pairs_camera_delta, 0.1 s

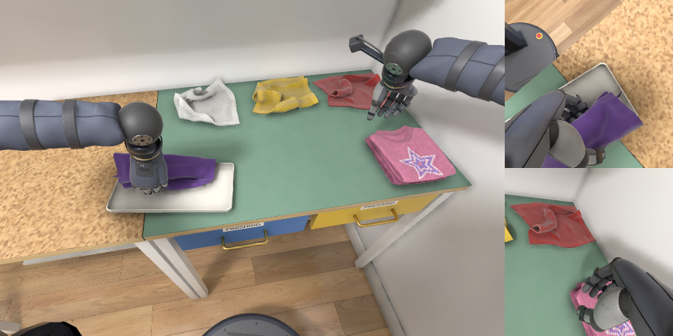R 322 -147 642, -8 62 78, 71 -52 48, 21, tips 15 29 124, 21 65 125, 4 65 126, -13 65 121, -28 67 110. L -263 -3 611, -24 -15 96, 11 -99 -13, 53, tips 16 -14 125, 21 -82 125, 4 -81 125, -12 -79 122, -27 -77 109. Base. Head 5 52. Camera 1348, 0 -62 -79

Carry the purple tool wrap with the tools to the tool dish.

R: position x=+0 y=+1 z=+0 grip=-1 thumb thumb_x=+0 thumb_y=+0 thumb_z=+0 middle middle_x=+0 middle_y=+0 middle_z=+0 ring ring_x=+0 ring_y=+1 ring_z=+0 little little_x=+0 little_y=-1 little_z=+0 | L: position x=-1 y=-8 z=-4 rotation rx=+8.0 ry=+2.7 rz=-0.5 grip=-15 thumb thumb_x=+1 thumb_y=-21 thumb_z=-3 index index_x=+0 index_y=+14 index_z=-2 middle middle_x=+0 middle_y=+5 middle_z=-1 ring ring_x=+0 ring_y=+3 ring_z=+0 little little_x=+0 little_y=-1 little_z=+0 | base forward=+0 left=+0 turn_left=+0.0
